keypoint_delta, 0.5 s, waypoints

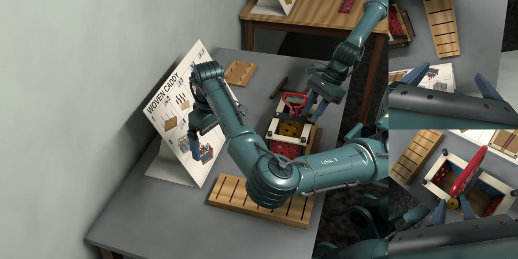R 293 828 1044, -47 85 -23, -43 0 90, 33. L -9 739 837, 0 100 0, -70 0 -72, 110. Base. Camera 954, -5 63 77, 100 8 0

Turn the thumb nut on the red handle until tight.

R489500516535500477507500458 L500500500 B500500500
